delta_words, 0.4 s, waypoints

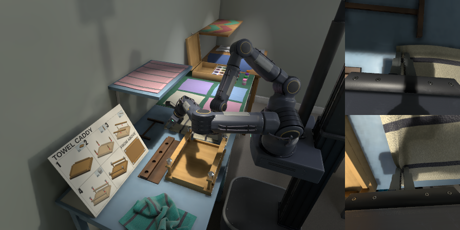R 273 778 940, 16 99 -7, 41 0 91, 6. L -24 776 1075, -46 86 20, 41 0 91, 6. Base. Camera 794, 0 54 84, 100 0 0

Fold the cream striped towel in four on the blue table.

R right 3 down 3 away 5 tipaway 0 open 1 L right 2 down 4 away 4 tipaway 0 open 1 B500500500
